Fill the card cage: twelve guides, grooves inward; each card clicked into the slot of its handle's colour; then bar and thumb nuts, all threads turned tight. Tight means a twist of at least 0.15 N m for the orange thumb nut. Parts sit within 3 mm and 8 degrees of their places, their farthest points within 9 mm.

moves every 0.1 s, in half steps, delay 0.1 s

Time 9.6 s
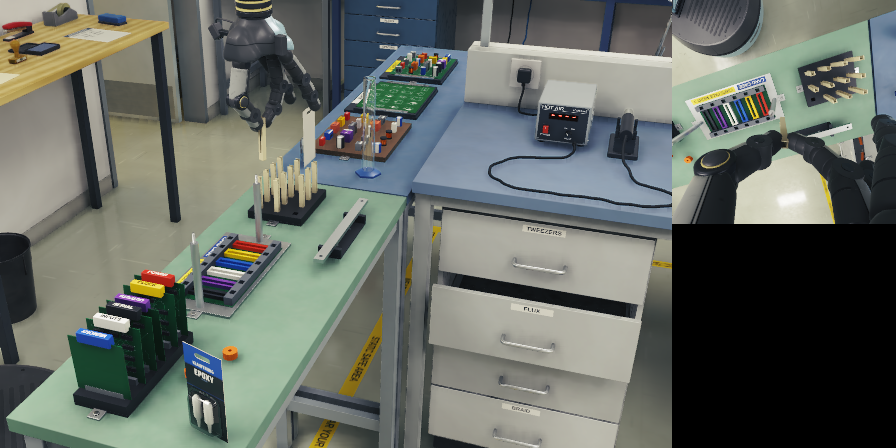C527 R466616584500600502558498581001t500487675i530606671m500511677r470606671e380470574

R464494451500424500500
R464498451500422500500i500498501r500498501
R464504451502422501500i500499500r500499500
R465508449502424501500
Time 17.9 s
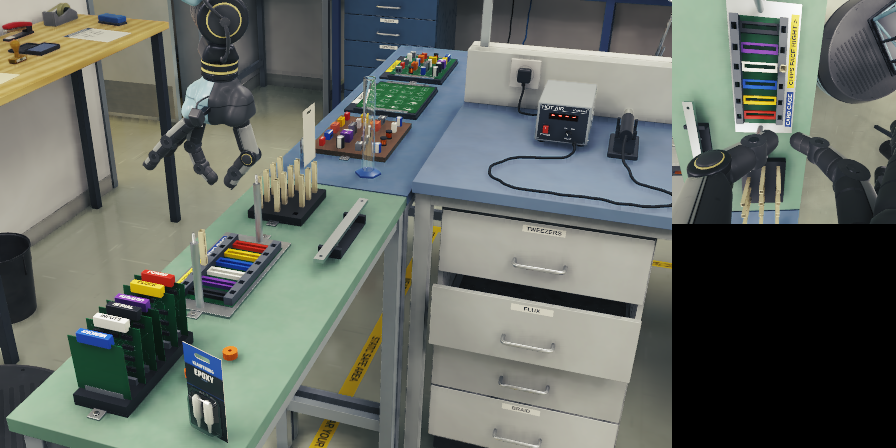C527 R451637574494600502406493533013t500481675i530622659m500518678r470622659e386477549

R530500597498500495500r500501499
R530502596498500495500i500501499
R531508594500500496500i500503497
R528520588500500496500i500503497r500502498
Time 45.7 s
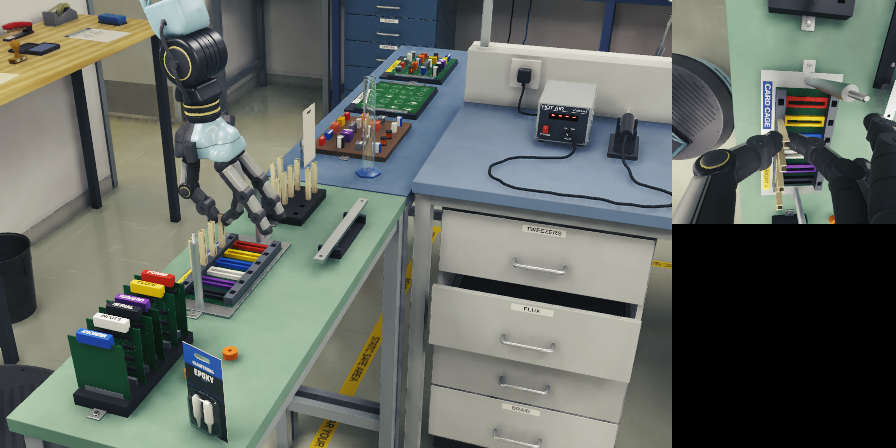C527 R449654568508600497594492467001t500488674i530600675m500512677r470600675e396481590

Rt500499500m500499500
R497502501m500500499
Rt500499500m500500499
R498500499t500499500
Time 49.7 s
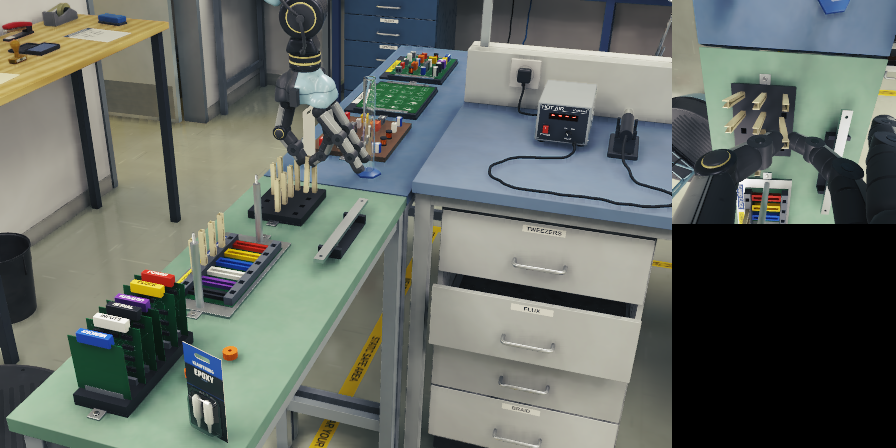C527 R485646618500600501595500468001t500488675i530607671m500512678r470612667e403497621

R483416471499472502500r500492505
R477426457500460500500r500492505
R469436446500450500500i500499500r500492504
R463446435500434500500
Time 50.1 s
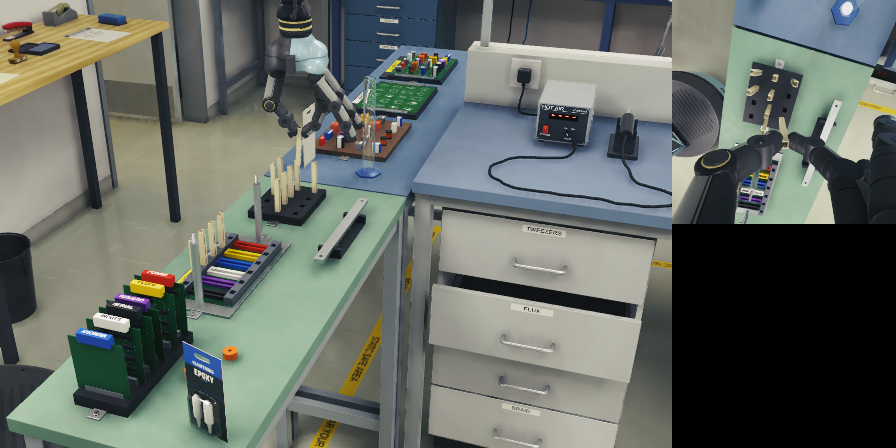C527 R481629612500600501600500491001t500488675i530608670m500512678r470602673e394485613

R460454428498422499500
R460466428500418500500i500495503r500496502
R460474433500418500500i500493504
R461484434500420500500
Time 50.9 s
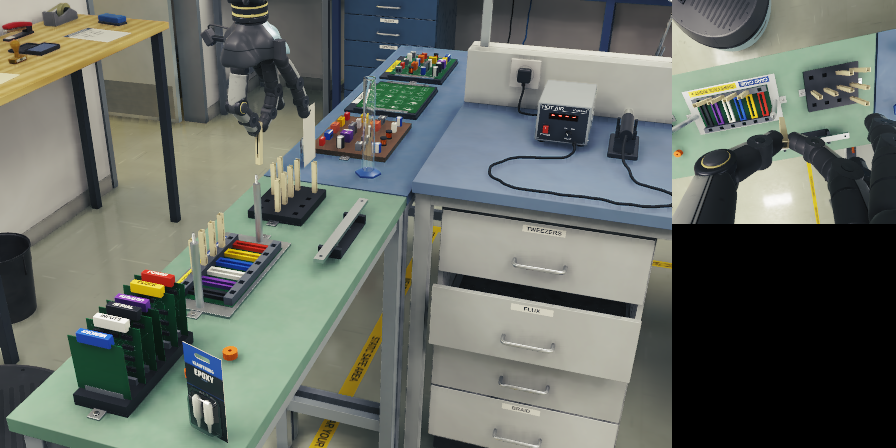C527 R465618583501600503549497587001t500488675i530600674m500512678r470595677e379470586

R462498437502426501500
R463500435500426500500
R464502437500426500500
R464506437499426502500
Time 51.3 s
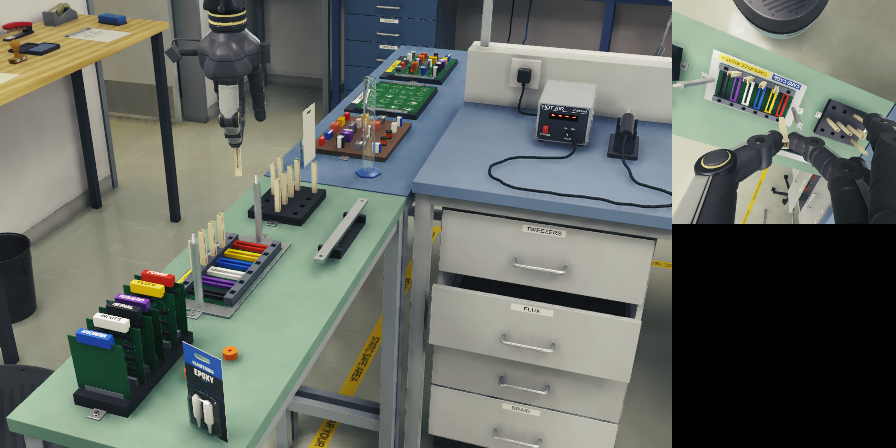C527 R456617570500600504496496600001t500488675i530599675m500512678r470594677e375467575

R465510436499426502500
R464514437502426501500
R464518437502426501500
R461528431501426503500
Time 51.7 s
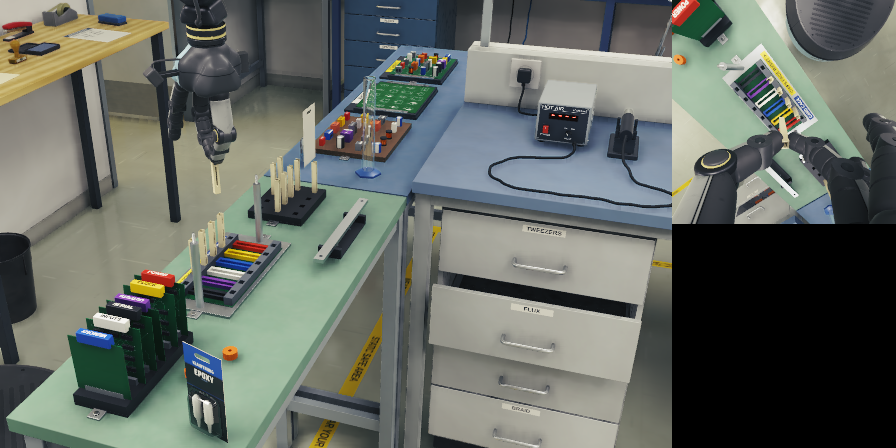C527 R449620556497600504444495583001t500488675i530599675m500512678r470594677e372467567

R458540428499428502500
R463554435500438500500
R469562446500452500500
R477572462499466502500
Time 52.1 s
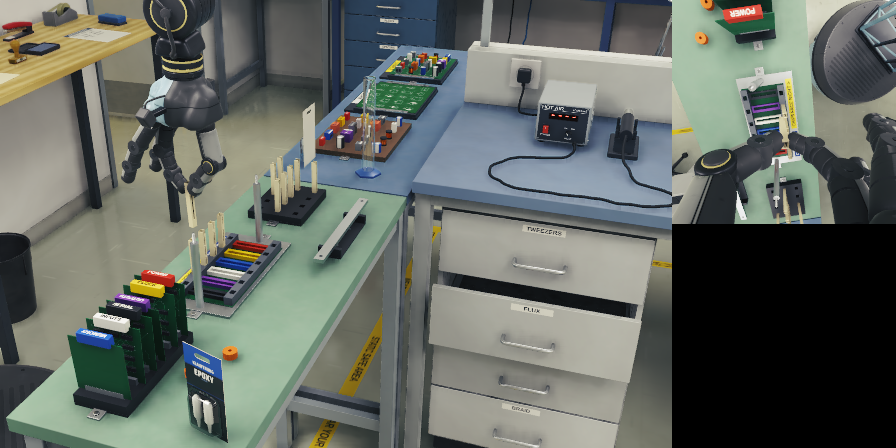C527 R440629542495600503412494547001t500488675i530599675m500512678r470594677e374468557

R484578474499478502500e544534444
R491570487500488500500e538534443
R496554494e529528454
R500534500e519520471
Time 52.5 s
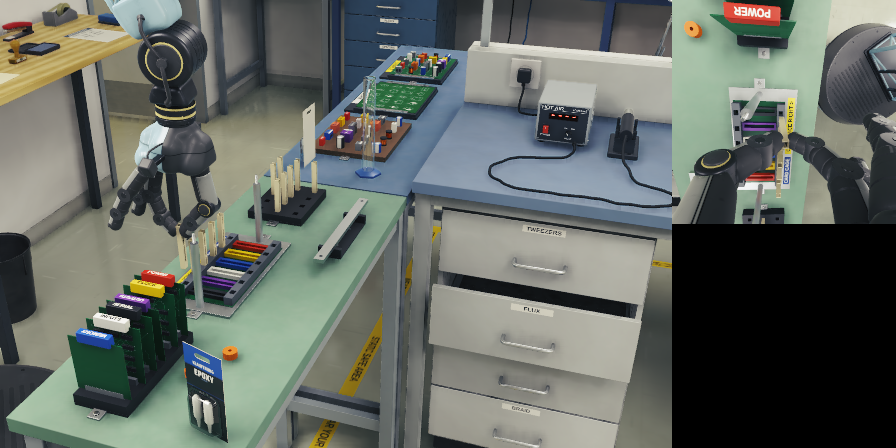C527 R438644537494600502406493533001t500488675i530599675m500512678r470594677e382475546

R501520503e511512483
R498510499e504506491
hold
hold
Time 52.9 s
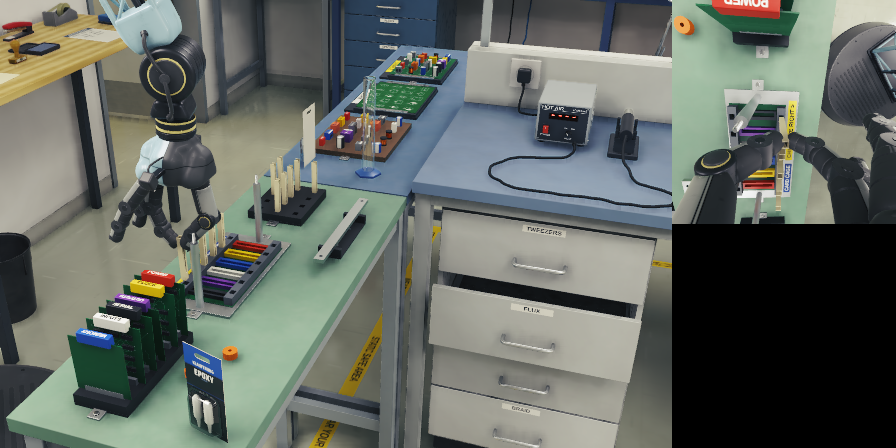C527 R437649537494600502406493534001t500488675i530599675m500512678r470594677e385478541

hold
R500500500
R500506500e502504492
R500510500e504508487
R500512500e505508485
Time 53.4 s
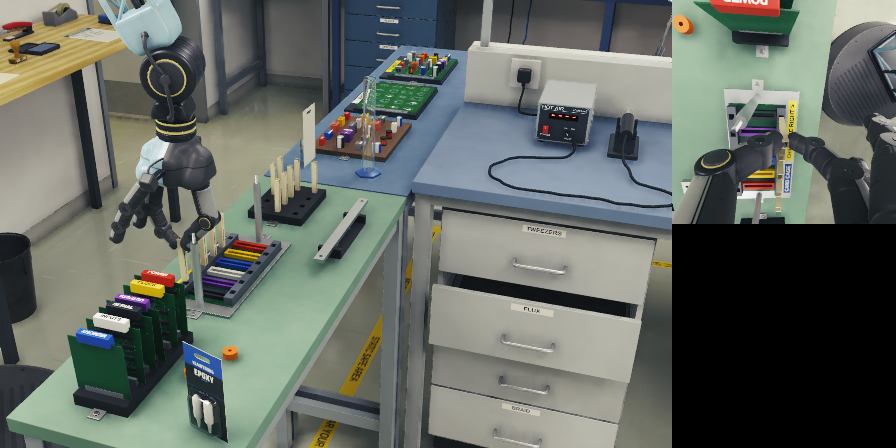C527 R437649537494600502406494534001t500488675i530599675m500512678r470594677e385479541

R500512500e506510483
R503512499503498504500e507514477
R504512497e506516474
R502516496e508516475
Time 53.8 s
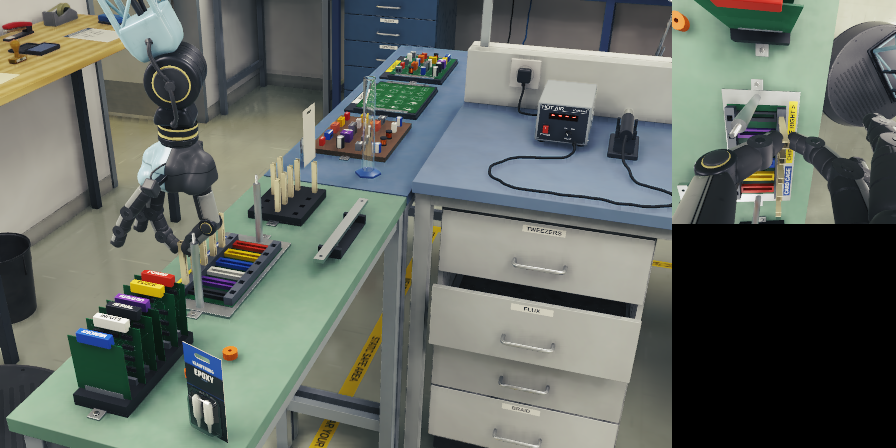C527 R438651537493600503406492533001t500488674i530599675m500512678r470594677e386481537

R498518499e510514480
R497518501e509514482
R499522502t500526486i500499500e511516483
R497524501t500527485e513518484
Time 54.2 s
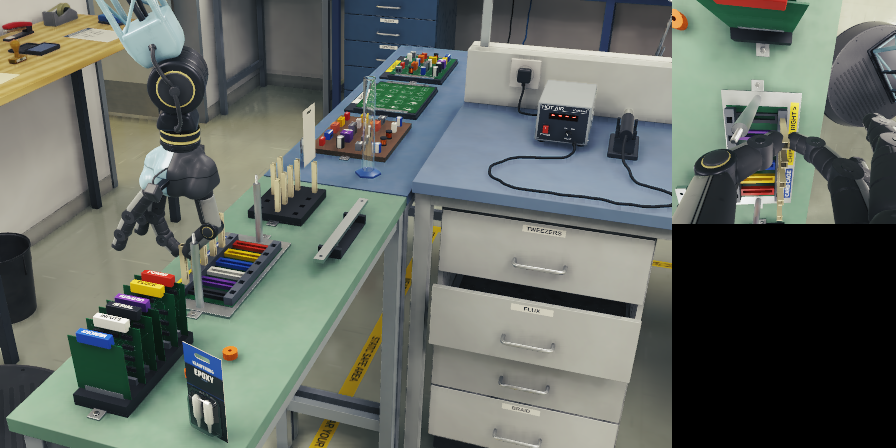C527 R438653537492600503406492533000t500489674i530599675m500512678r470594677e387483533

R497526501i500498500m500455471e513518487
R498526499i500497501
R498528499
R500500500
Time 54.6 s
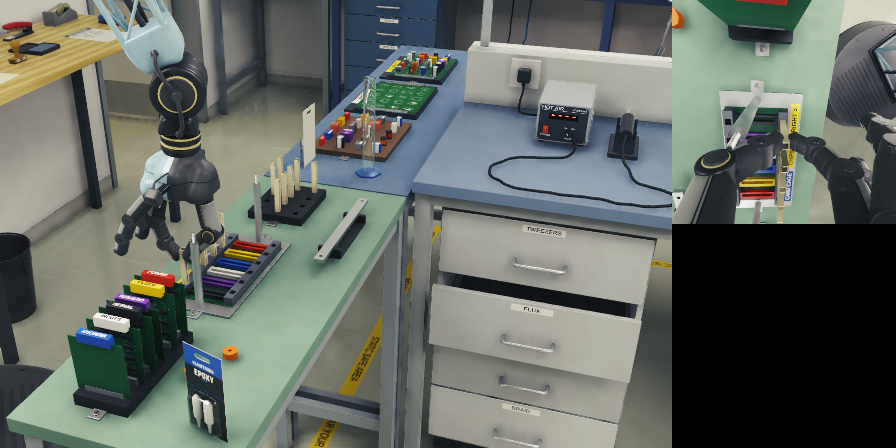C527 R438654537492600503406492533000t500489674i530596676m500513677r470594677e388484530

hold
hold
hold
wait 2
R497502501t500524487m500460476
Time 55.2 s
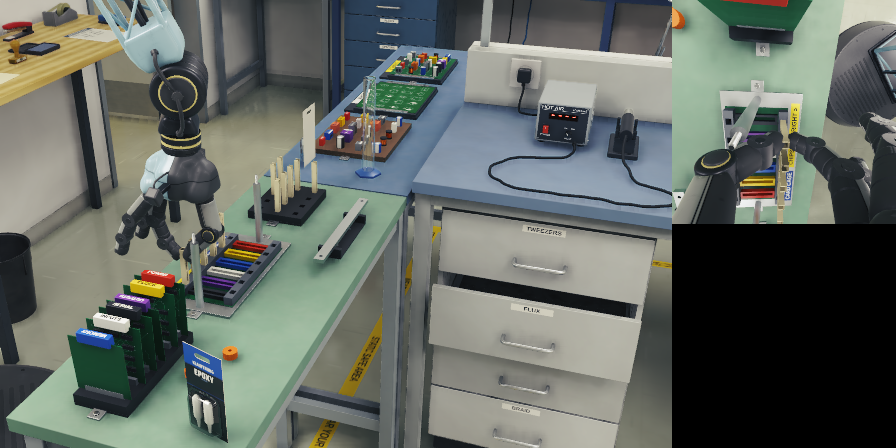C527 R438654537492600503406492533001t500488674i530595676m500513678r470594677e387484530

Rt500510495m500482492
Rt500499500m500499500
Rm500501500
hold
R497500501t500500499
R497486501t500498500m500501500
R499470502t500497500m500502500
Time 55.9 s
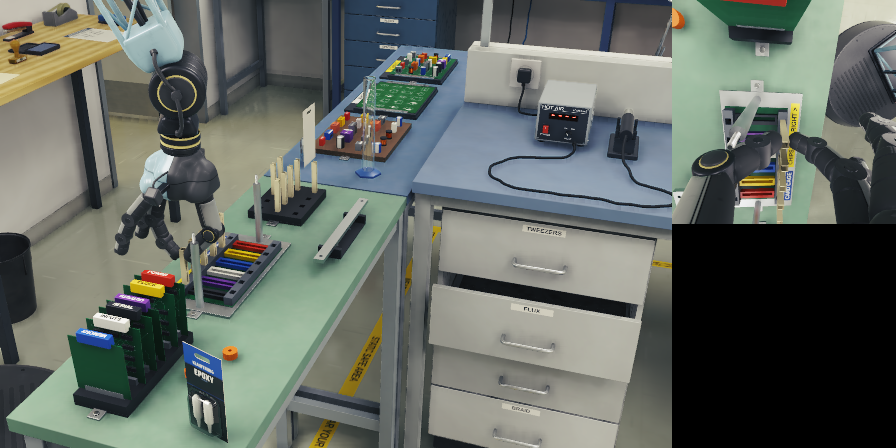C527 R438654537492600503406492533006t500486674i530595676m500515678r470594677e387484530

R499446502m500503500
R502430505i500505497m500502500r500506497
R508432524t500498501i500516491r500517491
R516444548t500497501i500520488r500519489
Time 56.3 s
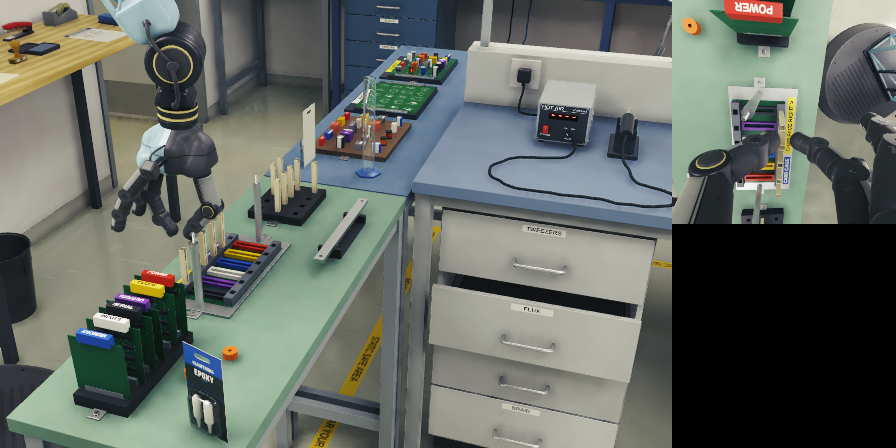C527 R438642538493600503406492533010t500483675i530597675m500517678r470597675e379478533

R525462575i500519488r500516490
R530478591500500500500i500515490r500513490
R534490602501500498500r500511491
R535496600499500497500i500506495r500508493
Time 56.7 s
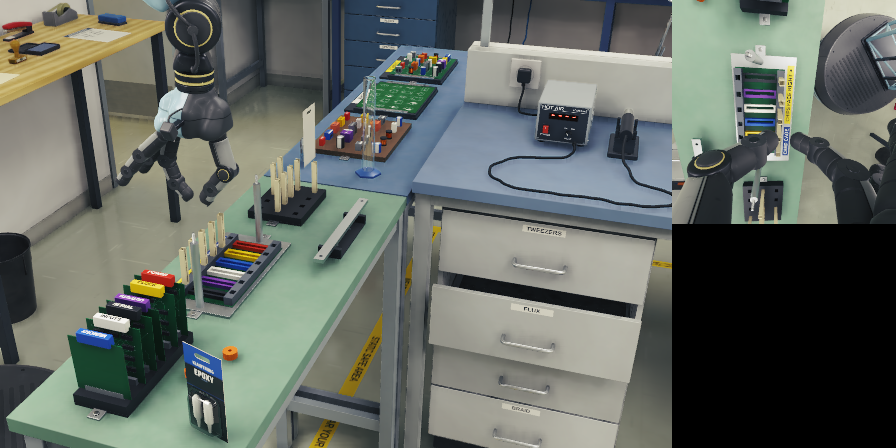C527 R444635554493600503406492533013t500481675i530621661m500517678r470618663e378474541

R533500599499500497500r500505496
R534502602499500497500
R534502602500500496500r500501499
R532500601500500496500
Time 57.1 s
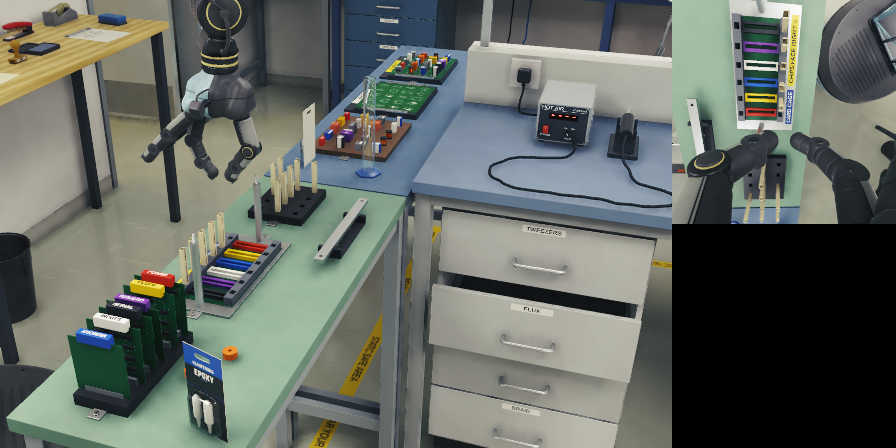C527 R451635576494600501406494533013t500481675i530624657m500517678r470625657e385475551

R532500601500500496500
R533500599500500496500
R533500599500500496500
R532502601
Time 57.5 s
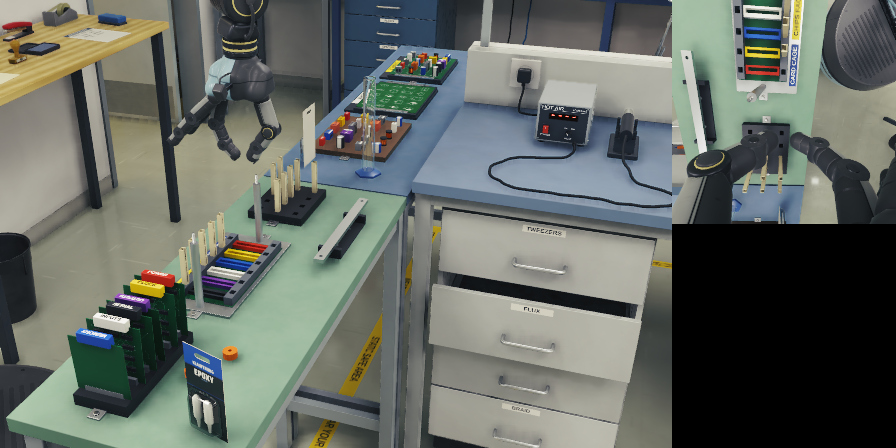C527 R458635597497600501406497533013t500481675i530624657m500517678r470624657e392478561

R532508601499500497500
R532518597
R530532584499498497500
R522546567
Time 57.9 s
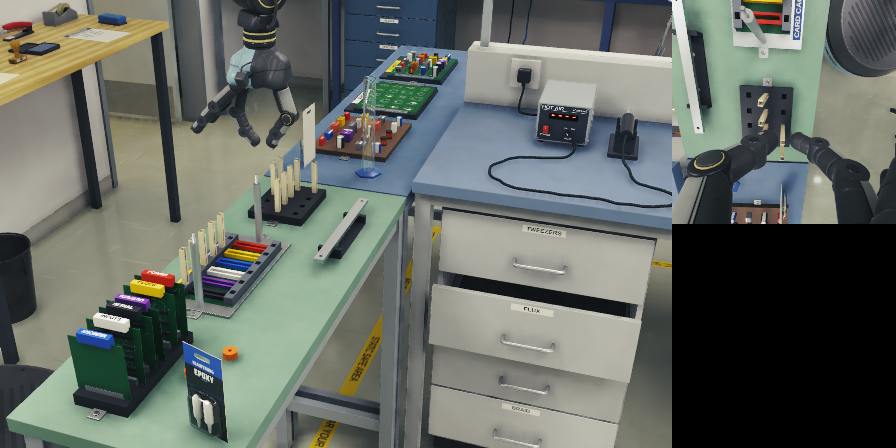C527 R465637618498600500406499533013t500481675i530624657m500517678r470625657e400483572

R513556540501500498500
R505560516
R501550503
R500534500
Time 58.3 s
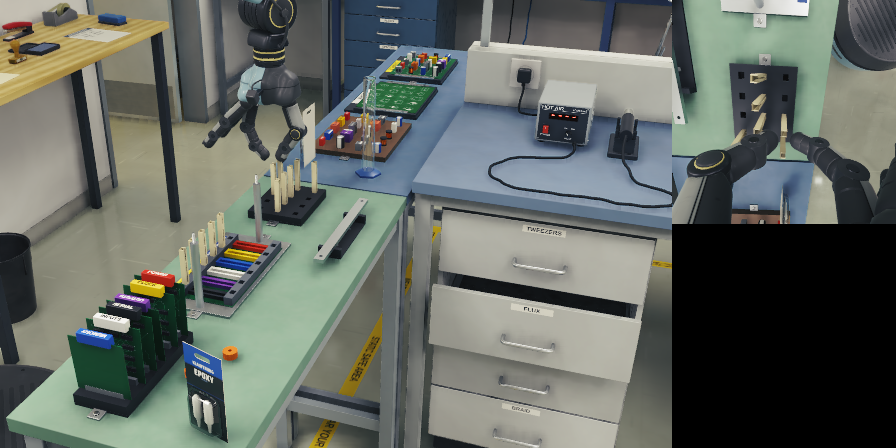C527 R468649625499600499406499533013t500481675i530624657m500517678r470625657e409491579

R498520499
R498514499t500501501m500498500
R500510500t500504501m500495500
R500506500t500504500m500495500
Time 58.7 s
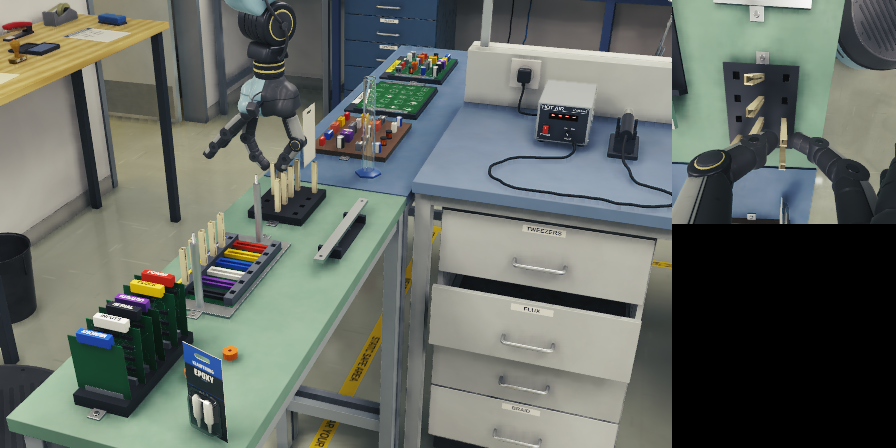C527 R468654625499600500406499533012t500481676i530624657m500517678r470625657e412494580

Rt500505500m500495500
Rt500506500m500495500
Rt500506498i500499501m500490496r500499501
Rt500517492i500494505m500473486r500494505
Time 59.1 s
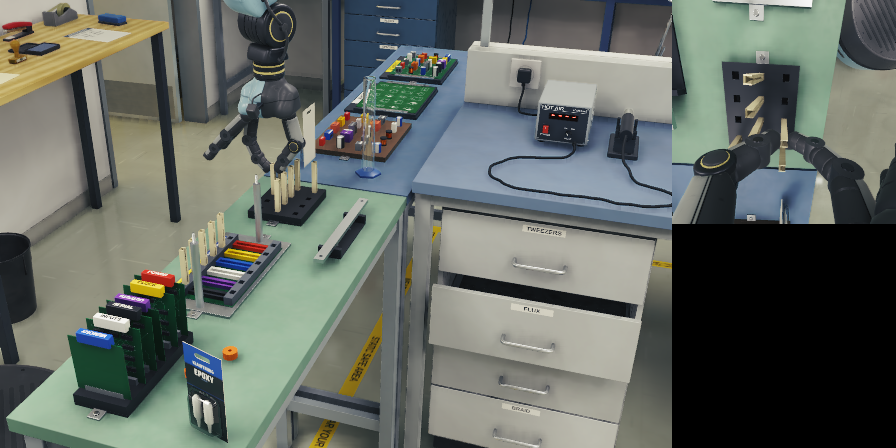C527 R468654625499600500406499533004t500485677i530624657m500513679r470625657e412494581

R500498500t500527485i500493506m500458473r500493506
R500486500t500529483i500492506m500456470r500492506
R501470498500502500500t500530483i500492506m500455470r500492506
R499450493500508500500t500529483i500492506r500492506
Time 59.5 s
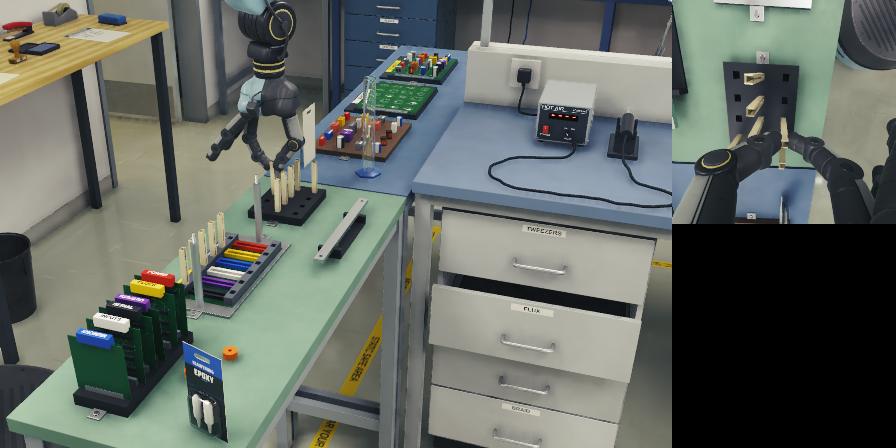C527 R468652625499600500406499533001t500487675i530617663m500512678r470617663e412493580

R496436487500520500500i500492505r500492505
R488436470500544500500i500492505r500492505
R484448456501568503500t500528484i500492505r500492505
R484464452501580503500i500492505r500492505
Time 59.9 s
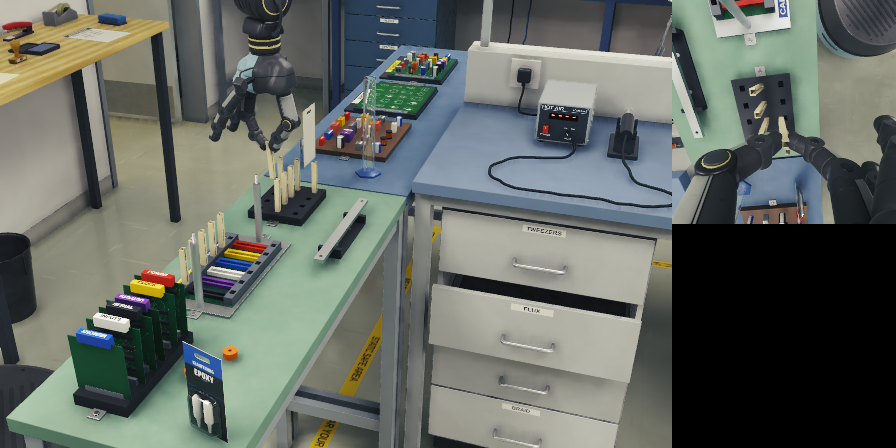C527 R466640621499600500416500554001t500488675i530607670m500512678r470607669e404486578

R487476455501584503500i500492505r500492505
R485486459502586501500i500493503r500492504
R487490458502586501500e470480514
R487492458502584501500e474482516
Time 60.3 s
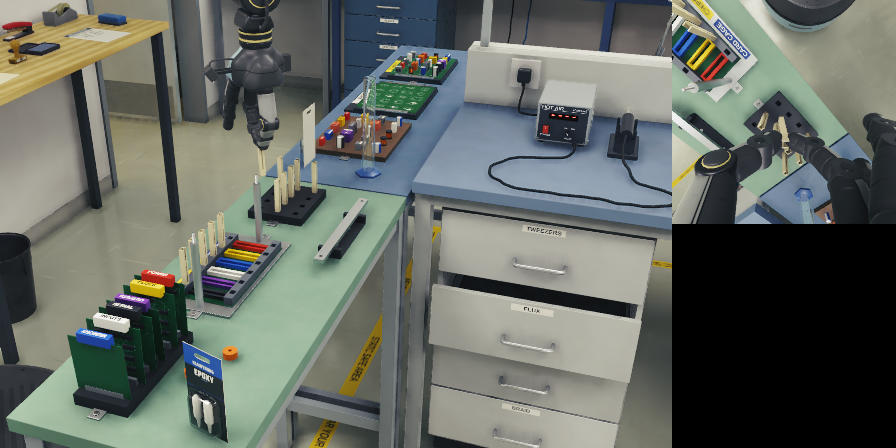C527 R463635611499600502464498593001t500488675i530598675m500512678r470598675e395479579

R487492460502584501500i500498501r500497501e476484513
R485496459502584501500e477484511
R485496459502586501500e476486513
R485498459502586501500e478488513
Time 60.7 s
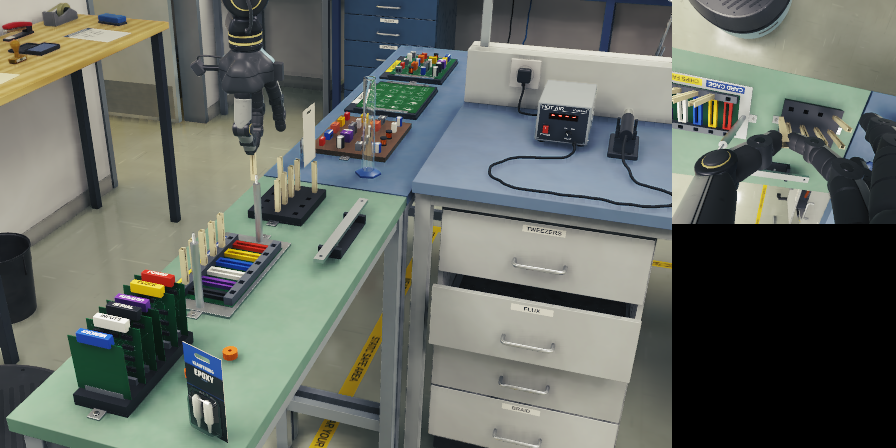C527 R460634602500600504526497596001t500488675i530595676m500512678r470594676e390475581

R485498459501584498500
R485500459501584498500
R485502459501586498500
R487504460501586498500
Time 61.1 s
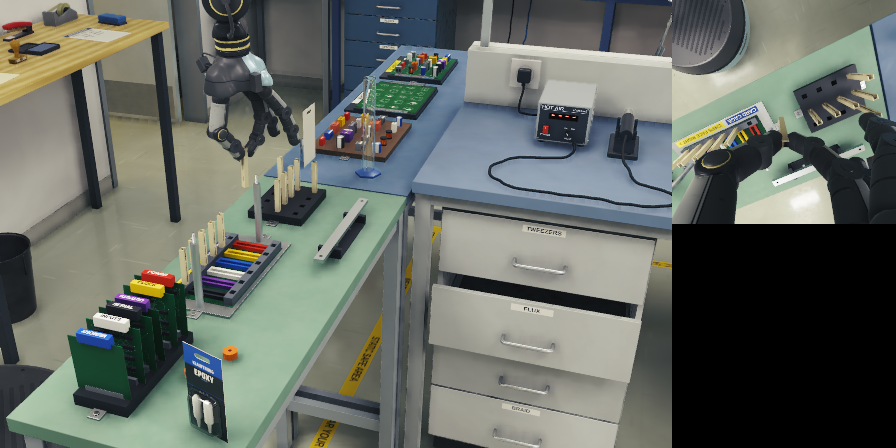C527 R457634594503600504579495562001t500488675i530595676m500512678r470594676e385473584

R486504457501584498500
R483508454499584497500
R482518451498584499500
R482534451498574499500
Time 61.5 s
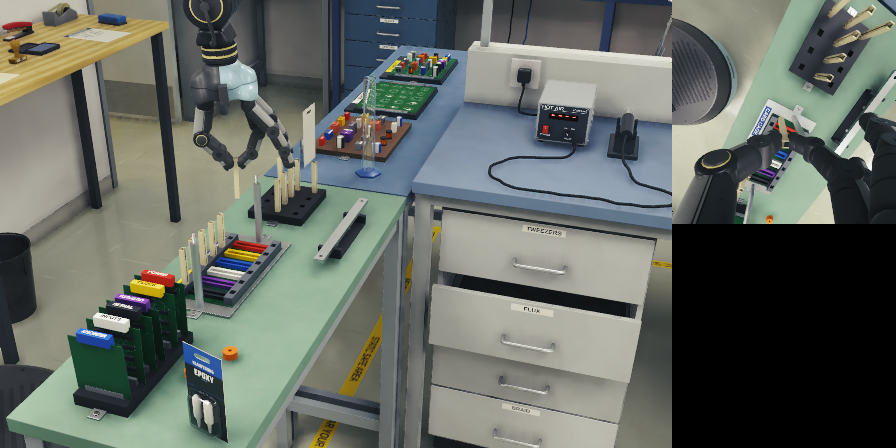C527 R454635584506600501600494503001t500488675i530595676m500512678r470594676e382472588

R484548452498558499500
R489550468498534499500
R495544488
R498532499500502500500
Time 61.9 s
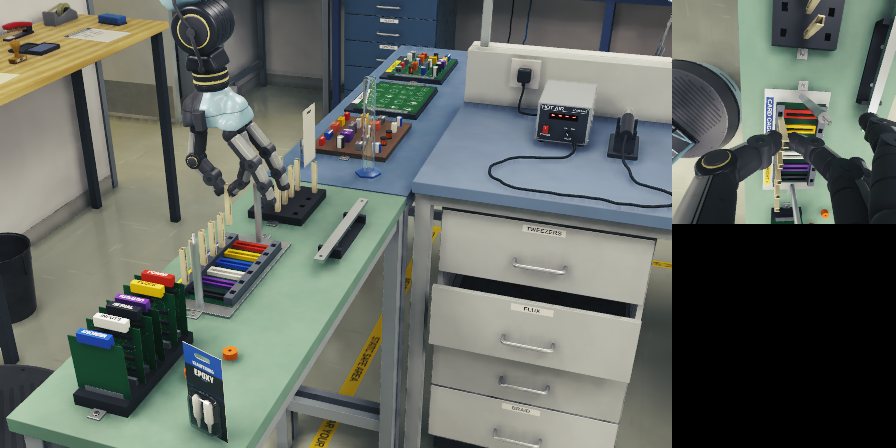C527 R451645576506600497594493467001t500488675i530595676m500512678r470594676e388475591

R500518500
R500508500
hold
hold
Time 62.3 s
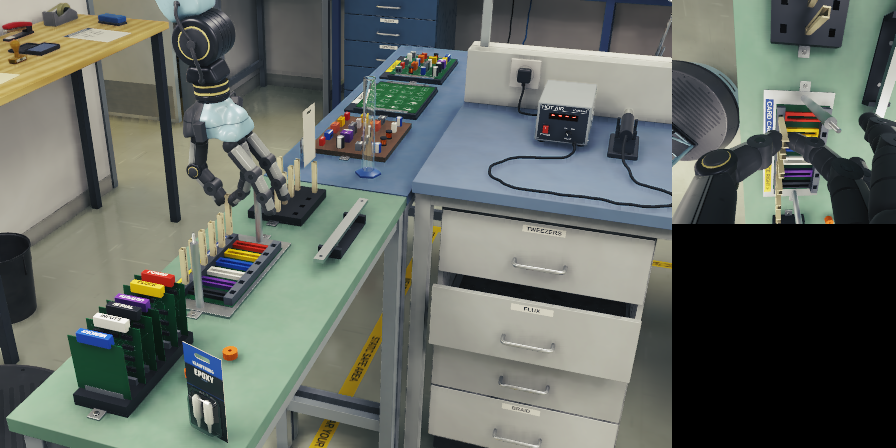C527 R451649576506600498594493467001t500488675i530595676m500512678r470594676e392478591

hold
R500502500
R501506498501502498500
R503510499
R500512500500500500500
R499512502
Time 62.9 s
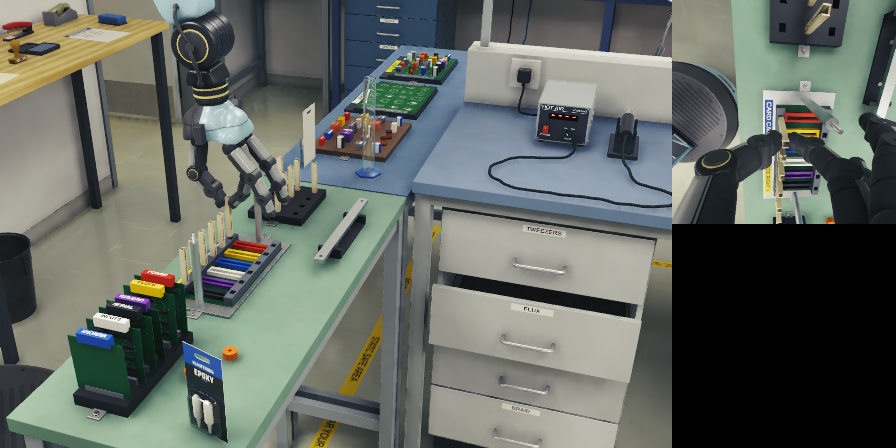C527 R451650576507600498594493466001t500488675i530595676m500512678r470594676e393478590

R497510501499500497500
R498510499500502496500
R497514501
R500516500
